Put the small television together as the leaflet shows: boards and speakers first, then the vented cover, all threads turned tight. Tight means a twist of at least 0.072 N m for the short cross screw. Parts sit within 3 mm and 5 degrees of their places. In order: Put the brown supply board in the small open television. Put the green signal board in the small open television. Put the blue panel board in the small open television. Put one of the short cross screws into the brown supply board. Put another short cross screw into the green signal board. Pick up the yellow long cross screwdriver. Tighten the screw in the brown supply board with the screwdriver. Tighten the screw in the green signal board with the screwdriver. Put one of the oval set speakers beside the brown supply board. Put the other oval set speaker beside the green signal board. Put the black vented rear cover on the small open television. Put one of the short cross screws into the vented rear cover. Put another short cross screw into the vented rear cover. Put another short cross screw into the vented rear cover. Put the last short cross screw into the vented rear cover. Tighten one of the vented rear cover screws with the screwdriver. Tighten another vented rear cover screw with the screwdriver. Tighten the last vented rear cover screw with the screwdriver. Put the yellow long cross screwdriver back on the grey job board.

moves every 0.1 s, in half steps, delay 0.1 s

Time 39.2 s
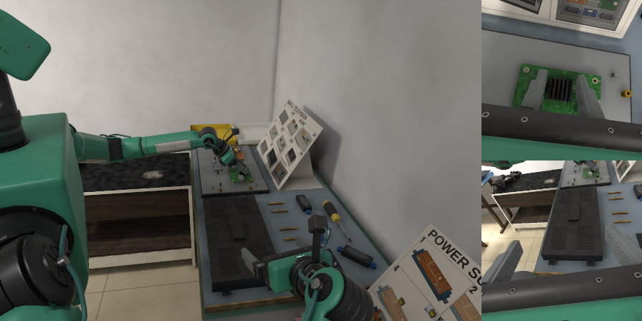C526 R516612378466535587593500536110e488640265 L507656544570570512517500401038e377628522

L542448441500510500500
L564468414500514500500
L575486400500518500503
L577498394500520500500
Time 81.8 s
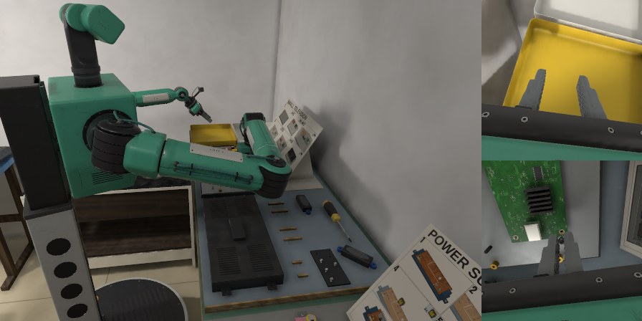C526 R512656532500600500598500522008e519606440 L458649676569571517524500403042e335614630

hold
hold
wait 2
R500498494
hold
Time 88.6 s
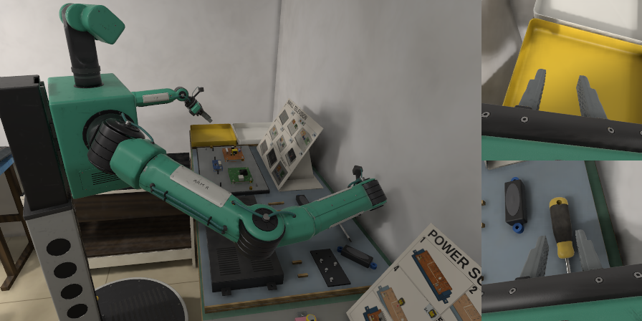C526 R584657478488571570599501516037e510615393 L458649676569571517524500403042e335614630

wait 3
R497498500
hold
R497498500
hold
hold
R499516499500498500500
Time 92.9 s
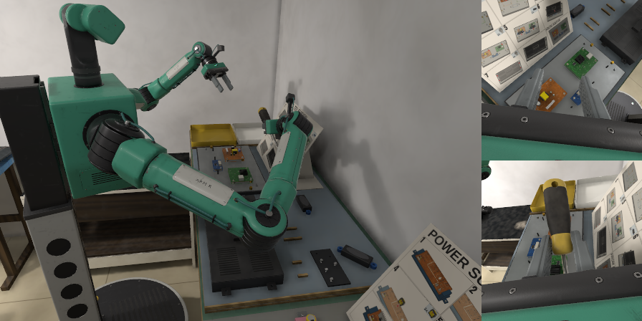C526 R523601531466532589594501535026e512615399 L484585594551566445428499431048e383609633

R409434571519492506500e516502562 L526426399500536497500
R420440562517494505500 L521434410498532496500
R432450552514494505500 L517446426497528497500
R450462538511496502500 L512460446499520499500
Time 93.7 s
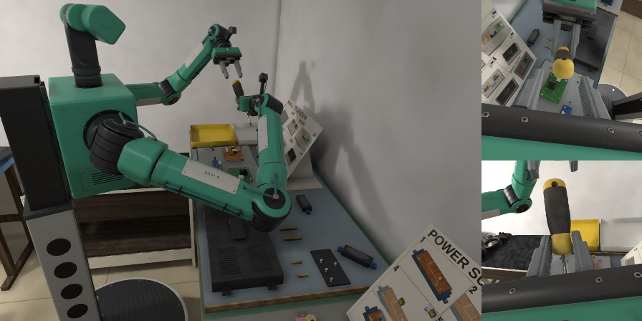C526 R500584551459515590591500542026e516616417 L492567568531565430409499458048e412598624

L497498500
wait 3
L497498500
R497498500
hold
hold
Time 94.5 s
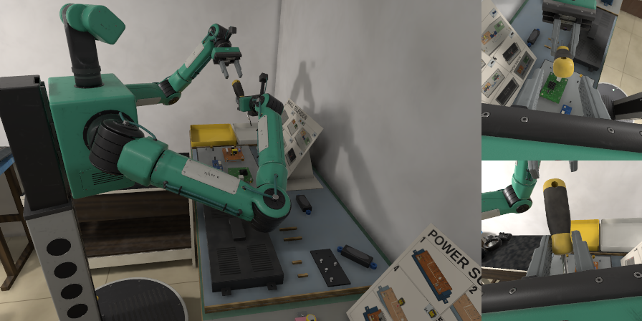C526 R500585551459515590591500542026e516616418 L491567568531564430409499458048e412598624

hold
L501510484500500497500
L506522470
L511532459
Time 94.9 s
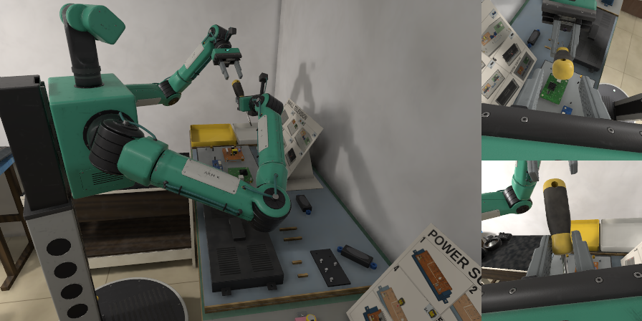C526 R500585551459515590591500542026e516616418 L492568567532564430409500458048e412598624

L515534454
L515536454
L516534460
L512528467
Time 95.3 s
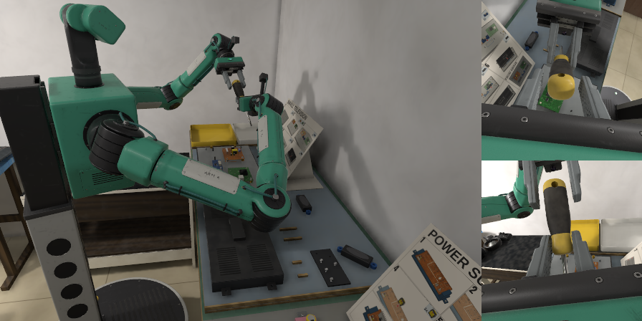C526 R500585551459515590591500542026e516616418 L495576558532564430409500458048e414603621

L508518477
L501508487
hold
hold
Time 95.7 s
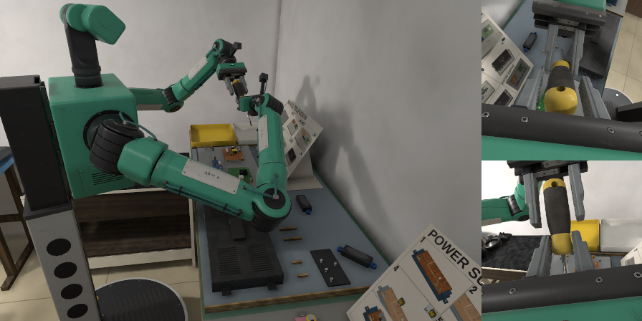C526 R500585551459515590591500542026e516616418 L497579554532564430409500458048e416605619

L499498499500500500460
L499498499500500500460
L499498499501500499462
hold
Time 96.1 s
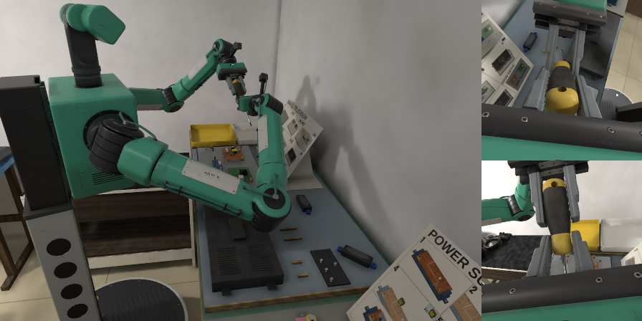C526 R500585551459515590591500542026e516616418 L497579554532564430409500458033e416605619

hold
hold
R499498499499500501523
hold
hold
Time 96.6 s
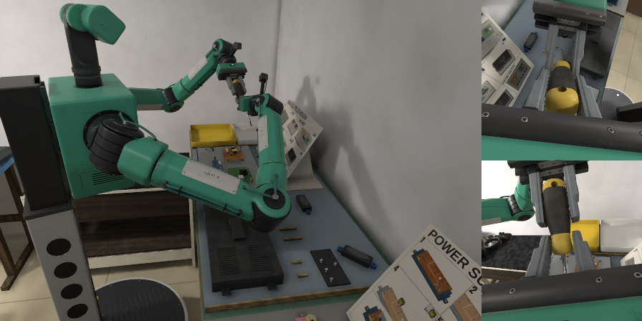C526 R500584551458515590591499542039e516616418 L497579554532564430409501458033e416605619

hold
R502496489
R510494469
R524490443
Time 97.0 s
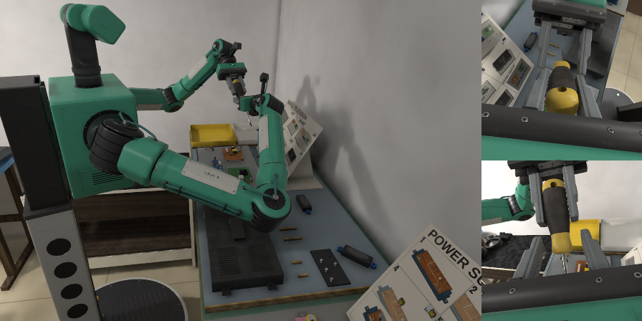C526 R500584549458515590591500542049e516616417 L497579554532564431409501458033e416605619

R534486417
R545480399 L499486499499498501500
R547478394 L497466500499496504500
R545480399 L500470506498484517500
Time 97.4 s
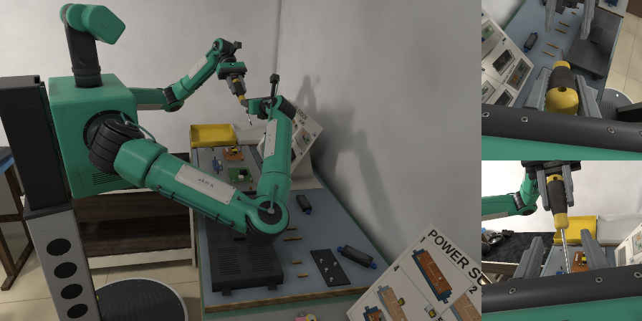C526 R508581532459515590591500542049e513616404 L497578554532564430409500458033e416605619

R538482412 L506498514497464538500
R530484432500500500500 L511528521495448555500
R521488454 L511538527496438562500e504480501
R514492464 L511542529496434562500
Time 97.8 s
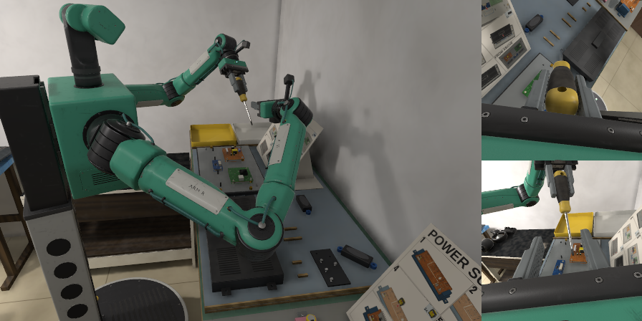C526 R516578515459515590591500542049e509614391 L499579557531572438429474435033e417599620

R516498463e489494476 L511542527498430561500
R524498451 L511542527500428558500
R533498435 L509540525500426555500
R537498428 L509542525502424551500
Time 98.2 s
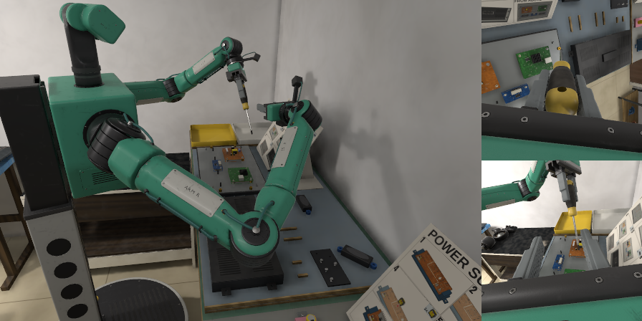C526 R521577506459515590591500542049e506613384 L502588562525584451485454413033e418594621

R536500432 L511540527503422549500
R528500447 L511540527504420545500
R521498463 L511538527507418542500
R509498478 L508538527508416538500
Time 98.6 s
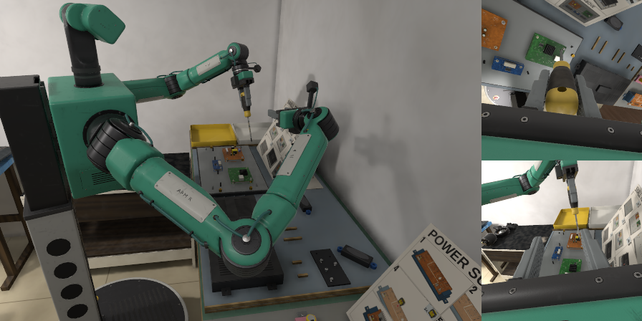C526 R529578492459514590591500542049e502612377 L505597568518592466550461422033e420590620

L509540528510414534500e512480493
L509540528511412532500e512468493
L509538528512412528500
L509536528514412524500
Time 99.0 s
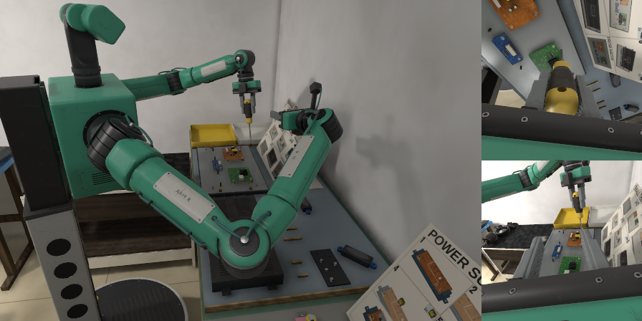C526 R530578491459514590591500542049e501611376 L508606573510598482593484467033e422585618

L508536527516414521500e519482485
Re503498503 L508534524516422518500e518470484
L505534521515434514500e515478487
L502534516509454508500
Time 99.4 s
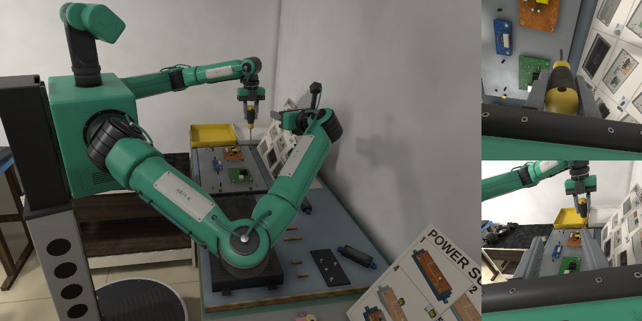C526 R530578491459515590591500542049e501611375 L510614579502600497597499524033e425580616

R496496502 L499534507504478504500
L497528503
hold
hold
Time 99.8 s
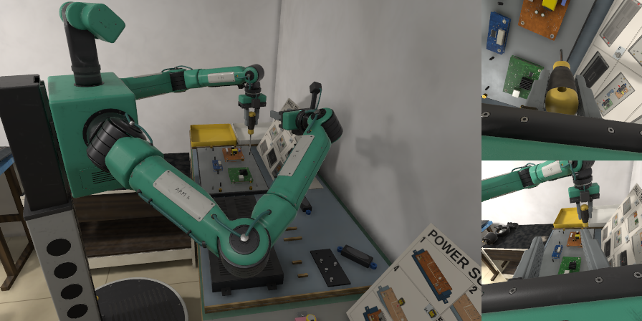C526 R530578491459515590591500542049e501610375 L511621580499600500592501538033e427581615

hold
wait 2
R496498502 L497498503
hold
R496498502 L496498502
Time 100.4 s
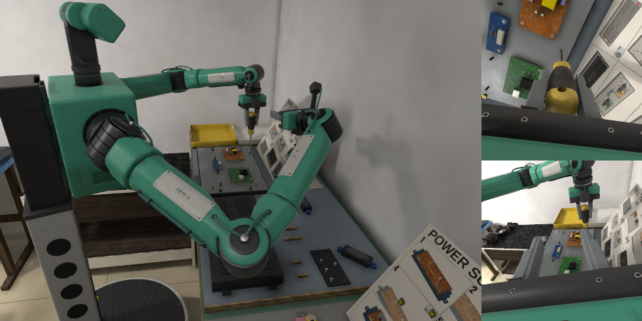C526 R530577491459515590591500542049e501610375 L511620580499600500592501538033e427581615

hold
hold
L476490505500498497500
L458484510
L452482513
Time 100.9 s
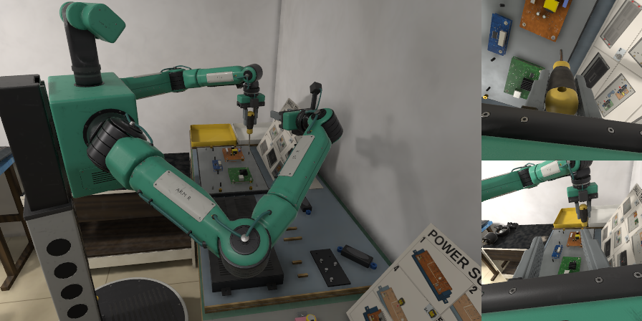C526 R530578491459514590591500542049e501610375 L508620581500600500592500539033e425581616

L461486510
L476492505500500500500
L492496500
hold
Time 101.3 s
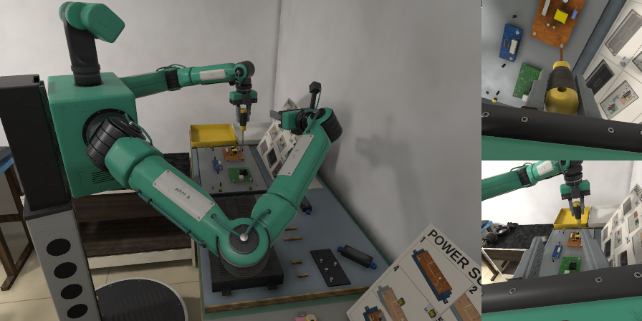C526 R529577491459515590591500542049e501610375 L502618582501600500592499539033e419581621

hold
L496520502
L496540502
L497542503
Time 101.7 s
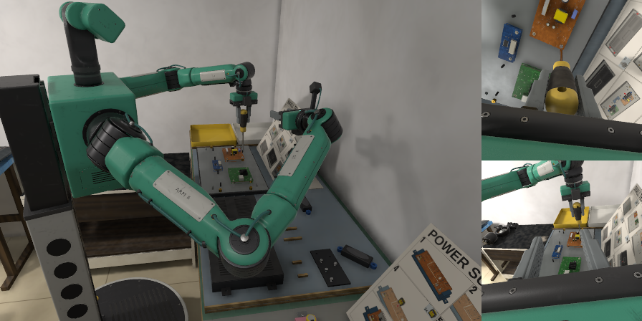C526 R529577491459514590591500542049e501610375 L502620582501600500592499539033e419582621

L497526503
L497510500
hold
L497506500
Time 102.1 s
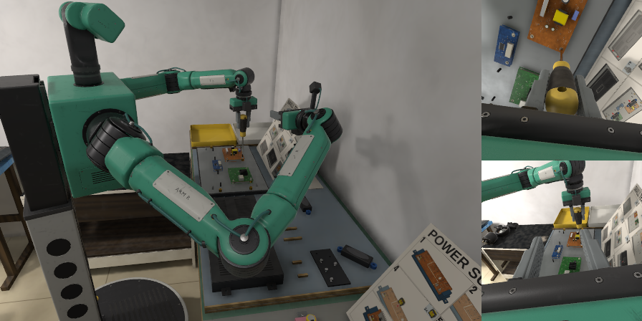C526 R529577491459514590591500542049e501610375 L502625582501600500592499539033e418584621

hold
L497506500500506500500
L499506501500534500500
L499506501500566500500
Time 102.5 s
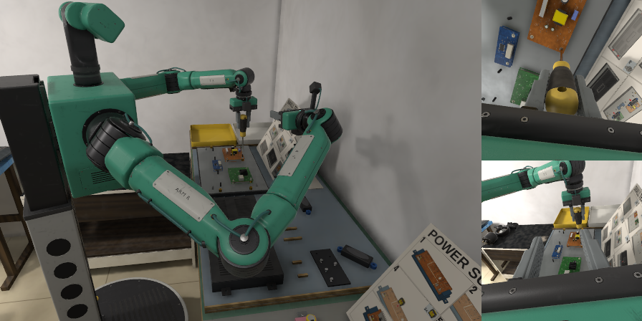C526 R529578491459514590591500542049e501610375 L502625582501600501594499535033e418584621

L499506501500596500500
L499506501500614500500
L499504501500622500500
L500504500500626500500
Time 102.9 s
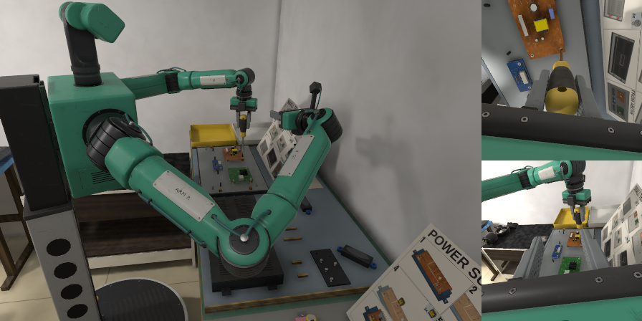C526 R530578491459514590591500542049e501610375 L503625583501600500594499466033e419584621

L499504499500626500500
L499504499500624500500
L499504499500626500500
L497504500500626500500
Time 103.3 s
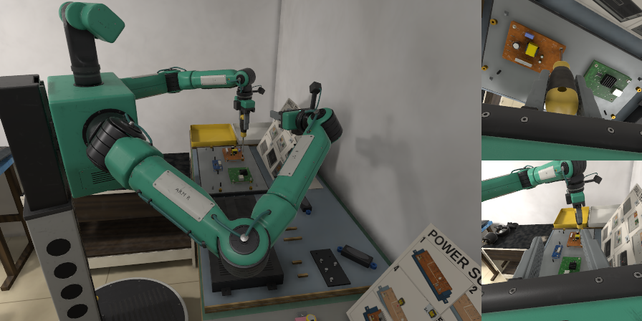C526 R530577491459514590591500542049e501610375 L503625582500600499532499405033e419584621

L496504499500624500500
L496504499500624500500
L496504499501626501500
L496504499501626501500
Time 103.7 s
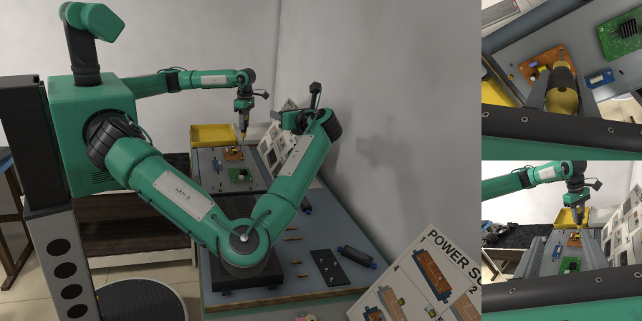C526 R529577491459515590591500542049e501610375 L503625581500600499446499416033e419583620

L494504500500626500500
L494504500500626500500
L496504502500626500500
L496504502503626500500
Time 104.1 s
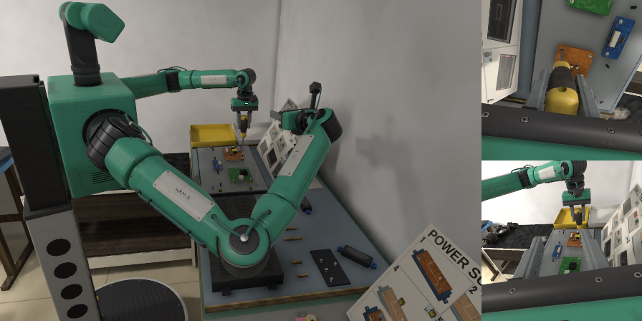C526 R529577491459515590591500542049e501610375 L503625581499600499400499501033e420583620

L494504503501624499500
L494504503501626499500
L494504503501624499500
L494504503501616499500
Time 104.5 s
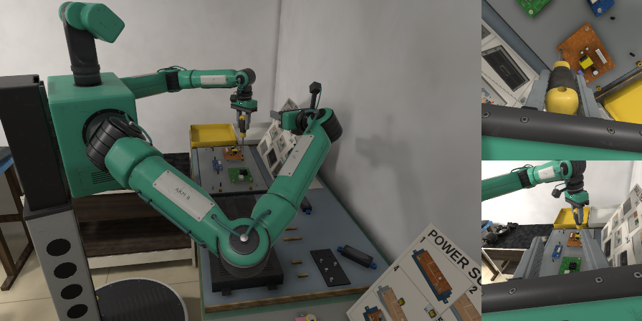C526 R529577491459514590591500542049e501610375 L502625581499600500430499571033e419582620

L497496503500576500500
L497490503500526500500
L497488500501474499500
L497492500501434499500
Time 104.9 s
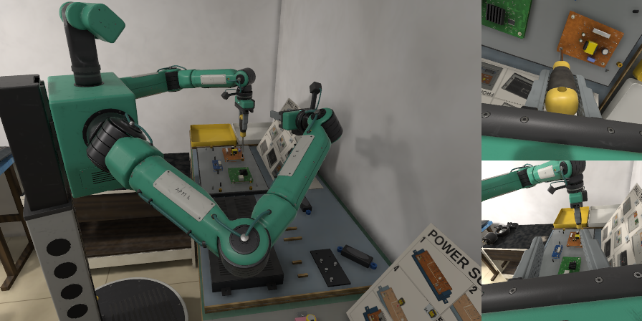C526 R530578491459515590591500542049e501610375 L502624582499600500464499593033e419582621

L499496499500404500500
L499498499500386500500
L500498500500378500500
L499498501499376499500
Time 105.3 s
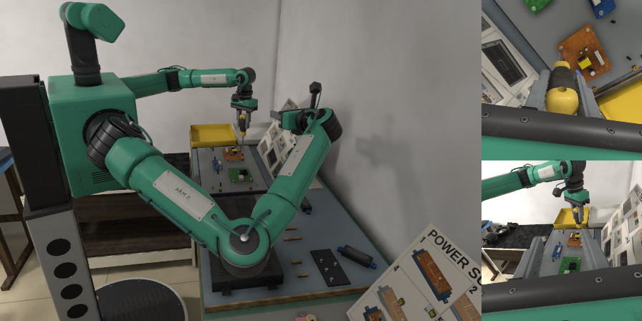C526 R530577491459515590591500542049e501610375 L502624581499600501412499547033e420582620

L499498501499376499500
L499498501499376499500e503498500
L500498503500376500500
L500498503500376500500
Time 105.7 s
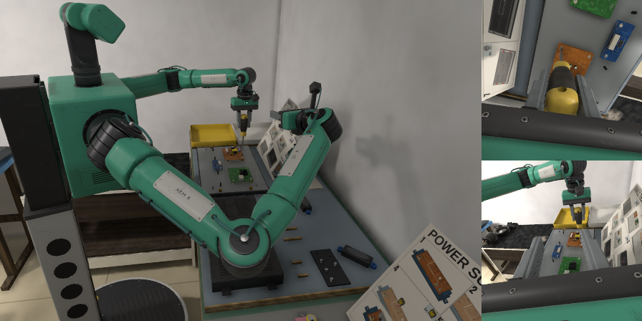C526 R529578491459515590591500542049e501610375 L503624581499600499408499461033e420582620

L499496501500376500500
L497498503500376500500
L496498504500376500500
L496498504500376500500
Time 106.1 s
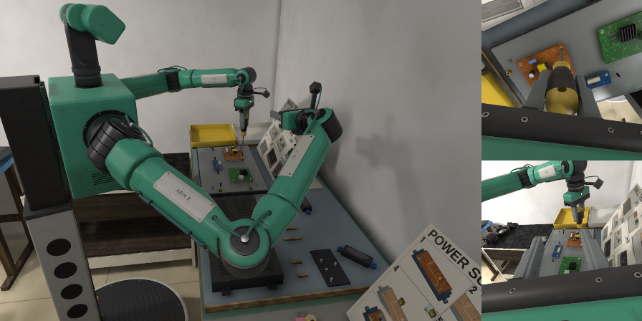C526 R530577491459514590591500542049e502611375 L503624582499600499473499404033e420582620

L494498503500376500500
L494498503500376500500
L496498502500376500500
L496498502500376500500
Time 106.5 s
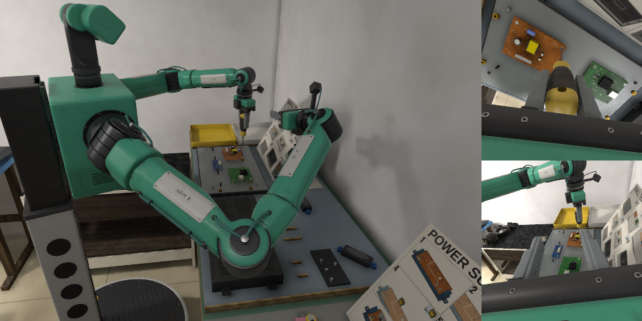C526 R530577491459515590591500542049e502611375 L503624582500600499559499419033e419583621

L494498500500376500500
L493498502500376500500
L494498500500376500500
L494498500500384500500
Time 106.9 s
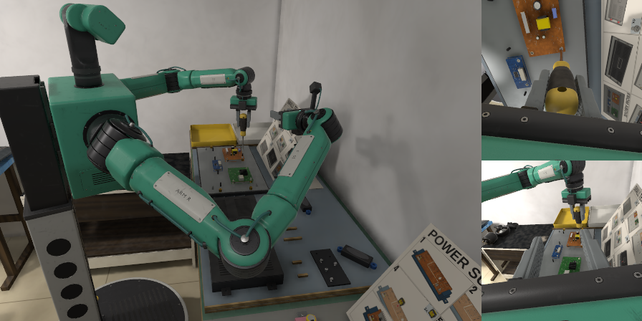C526 R530578491459515590591500542049e501611375 L502624583501600500600499495033e418584621

L496498499500426500500
L496498499500470500500
hold
L497498500
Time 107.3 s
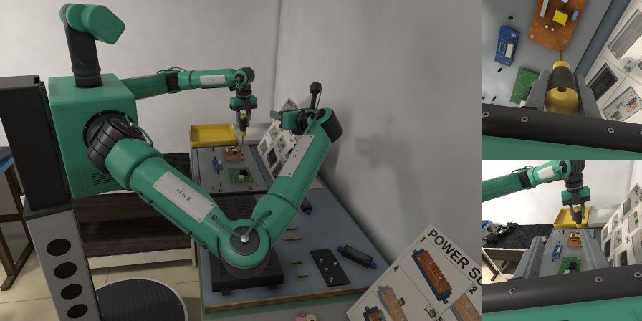C526 R530578491459515590591500542049e501611375 L502624582501600501592499539033e419584621

hold
L497504500e500496500
L497510500500506500500
L499508501500532500500
L499504501500566500500
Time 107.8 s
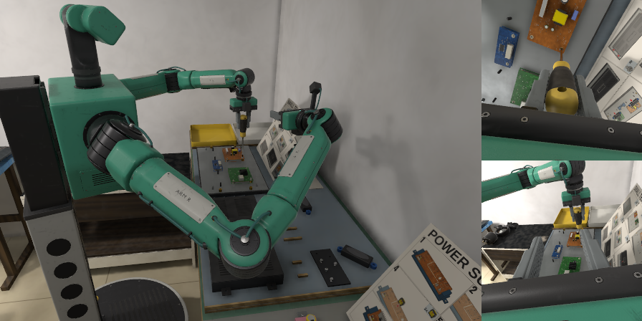C526 R530578491459515590591500542049e502611375 L502625582500600501594499535033e418583621

L499504501499596499500
L499504501499614499500
L500504500500624500500
L499504499500626500500
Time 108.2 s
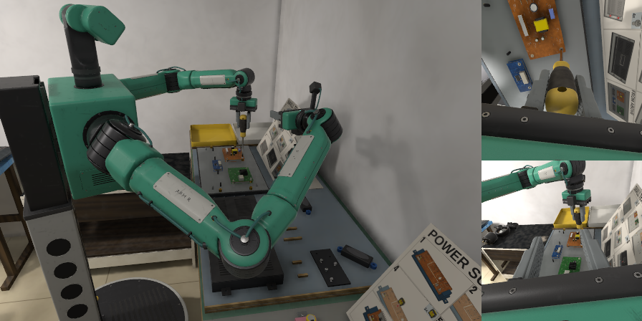C526 R529577491459515590591500542049e502611375 L502625583501600500594499466033e418583621

L499504499500626500500
L497504500500624500500
L497504500500626500500
L496504499499626501500
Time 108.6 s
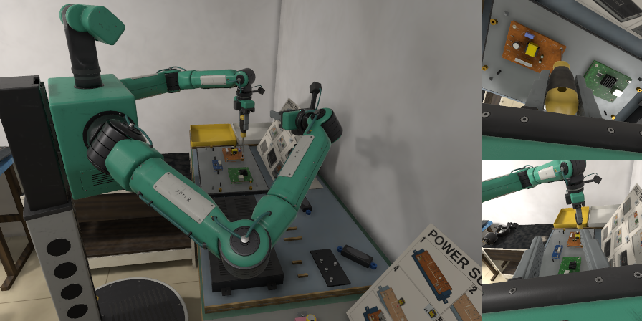C526 R530578491459514590591500542049e502611375 L503625582501600500532499405033e419583621

L496504499500626503500
L496504499501624501500
L496504499501626501500
L494504500500626500500
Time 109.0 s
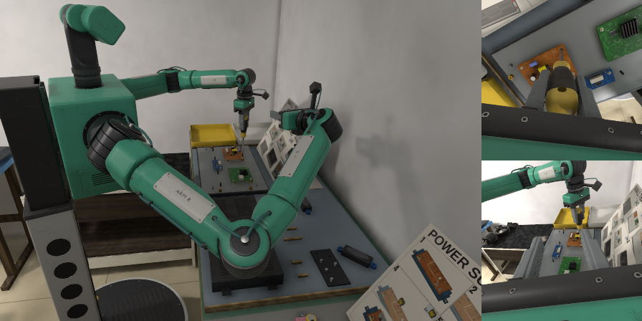C526 R530578491459514590591500542049e502611375 L503625581500600499446500416033e419583621

L494504500500626503500
L493504502501624501500
L493504502501626501500
L494504503501624501500
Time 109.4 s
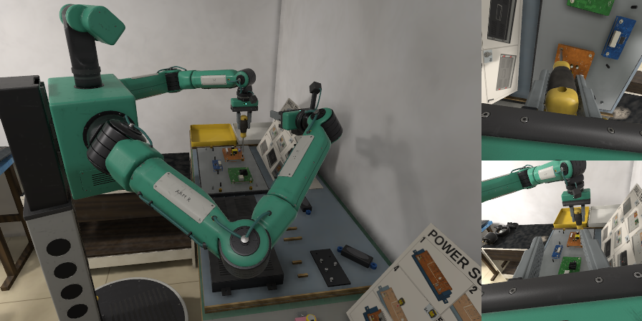C526 R530578491459514590591500542049e502611375 L502625581500600500401500489033e419583620

L494504503501626501500
L494504503501626501500e500494500
L496504504500626500500
L496502504500618500500
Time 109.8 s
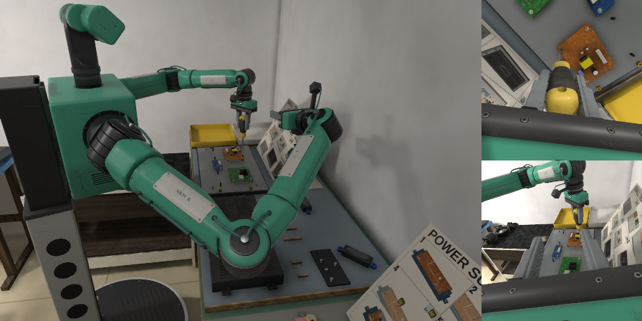C526 R530577491459514590591500542049e502611375 L502625581499600500430499571033e419582621

L496496504500576500500
L496490502501524499500
L497488500501472499500
L497490500503434500500
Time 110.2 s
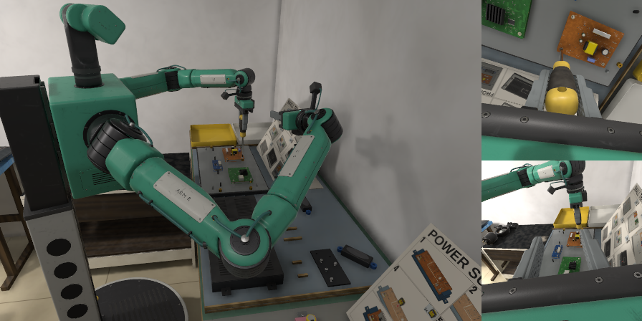C526 R530578491459515590591500542049e502611375 L502624582500600500464499593033e419582621

L499496499500406500500
L499498499500388500500
L500498500499378499500
L499498501499376499500
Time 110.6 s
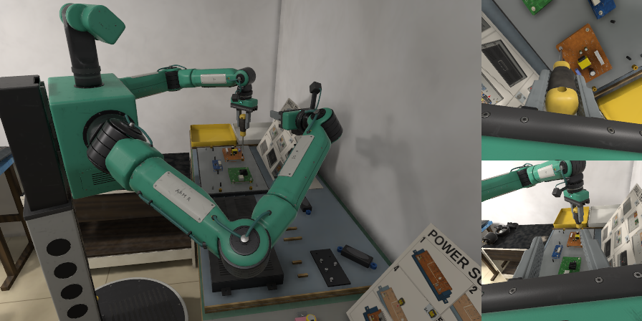C526 R530577491459515590591500542049e501611375 L502624581499600501412499548033e419581620

L499498501499376499500
L499498501500376500500
L499498501500376500500
L499498501500376500500
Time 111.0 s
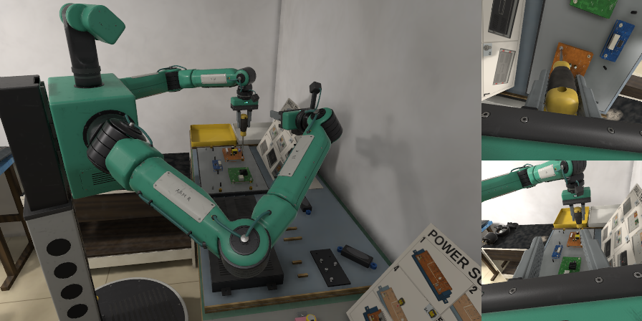C526 R530577491459515590591500542049e501611375 L503624581499600500408499461033e420582620

L497498503500376500500e501498501
L497498503500376500500
L497498503499376499500
L497498503499376499500
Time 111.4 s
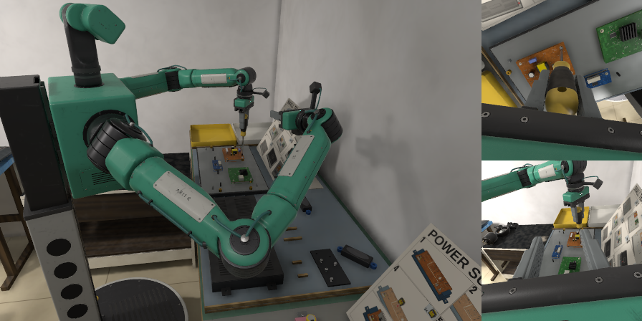C526 R530577491459514590591500542049e501611375 L503624582499600499473499404033e419582620

L496498504500374500500
L496498502500374500500
L496498502500376500500
L496498502500376500500
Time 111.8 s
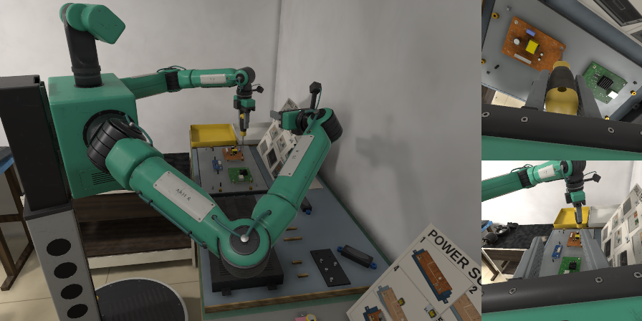C526 R530578491459515590591500542049e501611375 L503624582501600499559499419033e419582621

L496498502500376500500
L494498500500376500500e500498500
L494498500500376500500
L494496500500384500500
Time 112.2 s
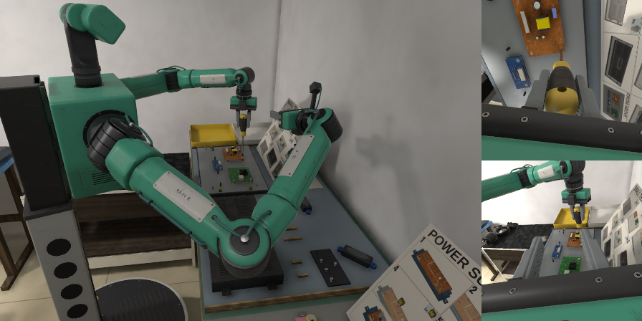C526 R530578491459515590591500542049e501611375 L502624582501600500600499495033e418583621

L496496499499426501500
L496498499500472500500
hold
L496498502500500500500
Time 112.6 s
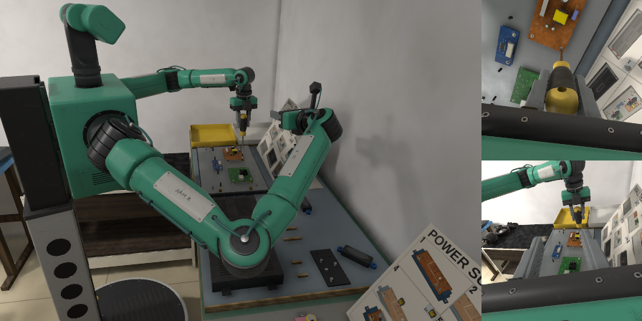C526 R530578491459515590591500542049e502611375 L502624582501600501592499538033e419582621

hold
L497506503
L497512500499504499500
L497510500499532499500
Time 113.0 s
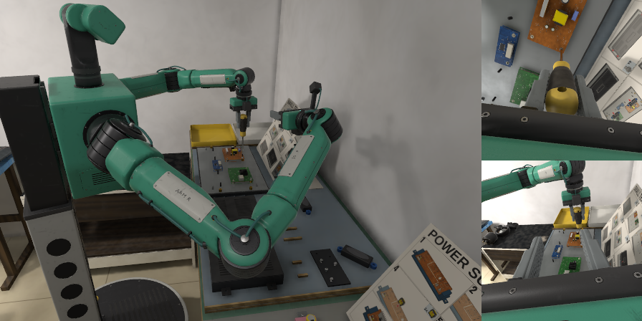C526 R530577491459514590591500542049e502611375 L502625582500600501592499538033e418583621

L499502501500566500500
L499502501500596500500
L499502501500614500500
L497502500500622500500
